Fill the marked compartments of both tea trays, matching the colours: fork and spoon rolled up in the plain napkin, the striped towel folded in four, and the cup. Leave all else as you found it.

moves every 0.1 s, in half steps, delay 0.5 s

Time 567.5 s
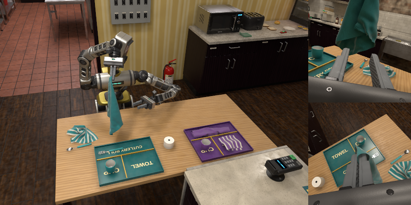C536 R445683547496569428400499506002e393682615 L477749575426486434434500575037e554776670

hold
hold
hold
hold
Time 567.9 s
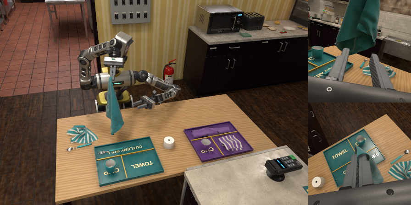C536 R445683547496569428400499506002e393682615 L477749575426486434434500575037e554776670

hold
hold
L498500497501504502500
L495498491501510502500
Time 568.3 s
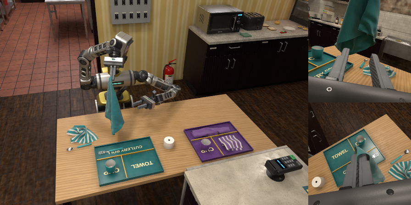C536 R445683547496569428400499506002e393682615 L477749575426486434434500575037e554776670

L492496482499518503500
L488494475497524504500
L486494471497528504500
R500500500502500499500 L486494471497530504500
L485492469497530504500
R503502498500500500500 L505504497502500499500
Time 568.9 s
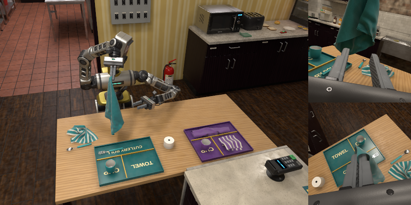C536 R445683547496569428400499506002e393682615 L476748572421485440439499579037e552780666

R504500500498500501500 L505502497500500500500
hold
hold
hold
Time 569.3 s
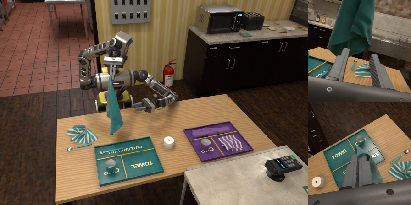C536 R445683547496570428400500506002e393682615 L475747569415484450449500586037e548784658

L502500499500500500500
Le508488502
Le511480503
hold
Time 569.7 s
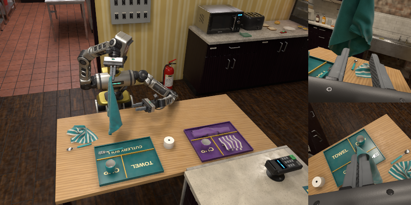C536 R445683547496569428400500506002e393682615 L475747568415484450449500586037e548784657

hold
hold
hold
hold
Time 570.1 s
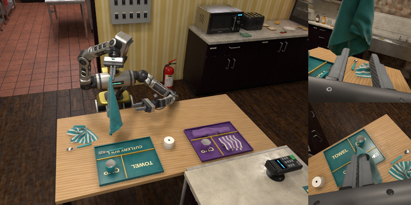C536 R445683547496569428400500505002e393682615 L476748568415484450449500586037e549782658

hold
hold
hold
hold
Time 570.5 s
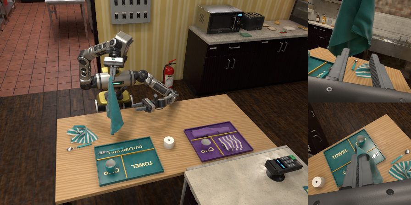C536 R445683547496569428400500505002e392681615 L476747568415484450449500586037e549782658

hold
hold
Le511482503
Le518466504
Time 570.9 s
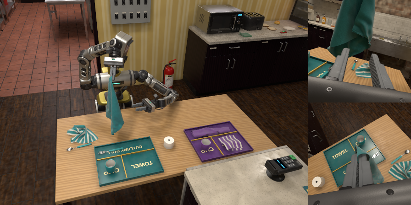C536 R445683547496569428400500505002e392681615 L476747568415484450449500586037e549782658

Le519460505
R500500500 Le516462505
Le514466504
Le510474501
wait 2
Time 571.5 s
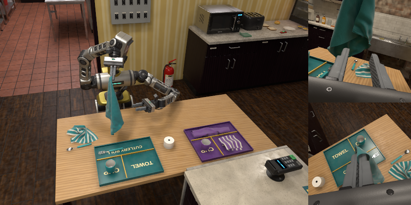C536 R445683547496569428400500505002e392681615 L475747568415484450449500586037e552776659

hold
hold
hold
hold
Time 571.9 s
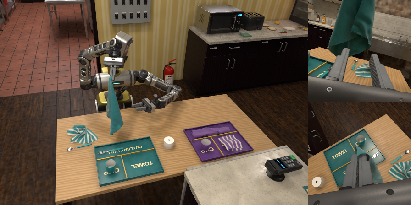C536 R445683547496569428400500505002e392681615 L476747568415484450449500586037e554771659

hold
hold
L497496495501504497500
L494492490503508494500
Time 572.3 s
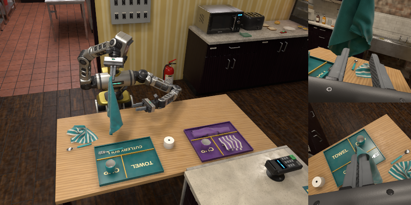C536 R445683547496569428400500505002e392681615 L476747568415484450449500586037e554771659

L490486483507512487500e495476462
L488480475508518482500e489474447
L483478470509522479500e481472433
L481480470511522478500e473472428
L478482469508524482500e463478422
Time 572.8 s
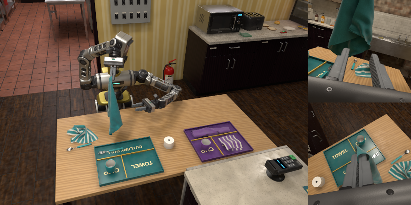C536 R445683547496569428400500505002e392681615 L475746567413488453453500588037e554769657

L472484467504528486500e452484419
L467488466501530490500e440490417
L464490468501532493500e431486417
L464494468502532495500e425480423
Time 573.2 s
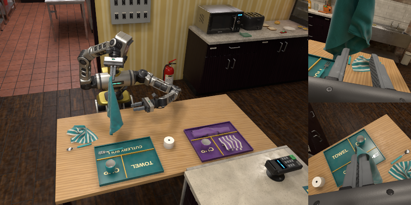C536 R445683547496569428400500505002e392681615 L471742560405504468468500595037e550764643

L467496470500528496500e427470431
L477496479500522496500e439474452
L486496487501514497500
L493498492
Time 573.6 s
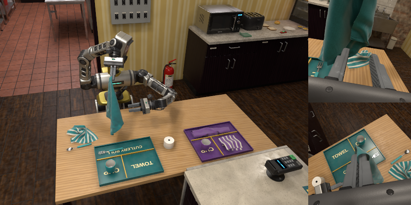C536 R445683547496569428400500506002e392681615 L465739554401511488488500599037e538760625

hold
hold
hold
hold
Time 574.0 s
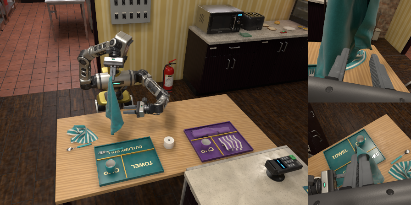C536 R445683547496569428400500505002e392681615 L459739549401514506506500600037e524755613

hold
hold
hold
hold
hold
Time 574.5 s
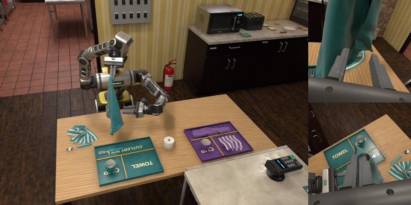C536 R445683547496569428400500505002e392681615 L459738549401514506506500600037e524755613

hold
hold
hold
hold
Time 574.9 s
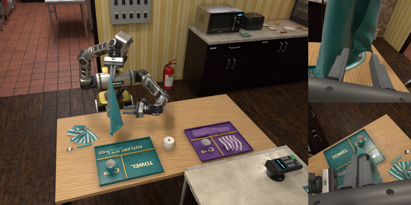C536 R445683547496569428400500505002e392681615 L459739549401514506506500600037e524755613

hold
hold
hold
hold
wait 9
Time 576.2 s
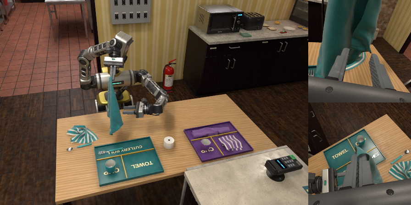C536 R445683547496569428400500505002e392681615 L459738549401514506506500600037e524755613

hold
hold
hold
hold
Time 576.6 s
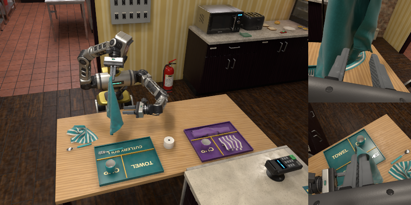C536 R445683547496569428400500505002e392681615 L459738549401514506506500600037e524755613

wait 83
L496500500
L489502501
L479504503
L472504504
L468504504
L466506505
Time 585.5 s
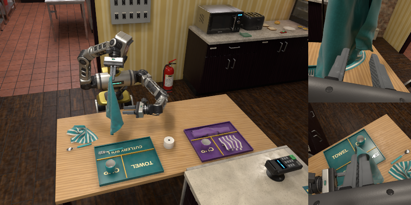C536 R445683547496569428400500505002e392681615 L459738549401514505505500600037e524755613

L465506503499500498500
L468504504499502498507
L477502504
L488502502
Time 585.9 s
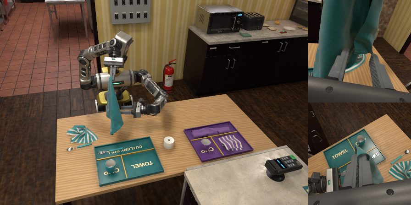C536 R445683547496569428400500505002e392681615 L452739550401514506506500600037e523756613

L496502500
hold
hold
hold
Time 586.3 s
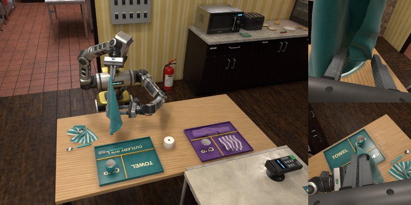C536 R445683547496569428400500505002e392681615 L447740550401514506506500600044e521757612

hold
hold
hold
hold
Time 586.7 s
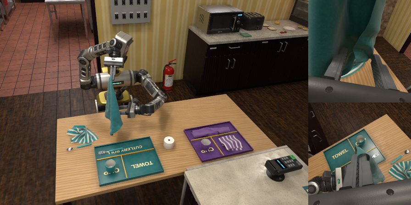C536 R445683547496569428400500505002e392681615 L446740550401514506506500600044e520757612

hold
hold
hold
hold
